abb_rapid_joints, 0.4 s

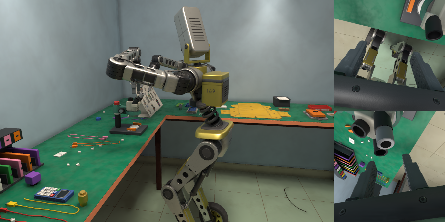R joints 92 41 -74 119 99 -67 -54, 382 -7 280, 11 59 -80, -69 -53 -49, 41. L joints 110 43 -84 116 112 -101 -88, 351 141 293, -1 0 -100, 27 -96 0, 70. Torso joints 358. Base. Camera -431 1294 540, 44 -86 -26, -89 -45 -1
T_ROB_R: MoveAbsJ [91.7,40.5,-74.3,118.8,99.1,-66.9,-54.5], vmax, fine, tool0;
T_ROB_R: g_MoveTo 41.1;
T_ROB_L: MoveAbsJ [109.8,42.9,-84.1,116.2,112.2,-100.6,-88.3], vmax, fine, tool0;
T_ROB_L: g_MoveTo 69.8;
Set_torso [357.5];
Set_base [0.0,0.0,0.0];

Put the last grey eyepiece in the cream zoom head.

T_ROB_R: MoveAbsJ [88.5,53.7,-74.5,121.1,102.9,-71.5,-66.2], vmax, fine, tool0;
T_ROB_R: g_MoveTo 110.0;
T_ROB_L: MoveAbsJ [109.4,43.0,-84.3,116.6,111.8,-100.2,-88.2], vmax, fine, tool0;
Set_torso [361.3];
Set_base [0.1,0.0,0.0];
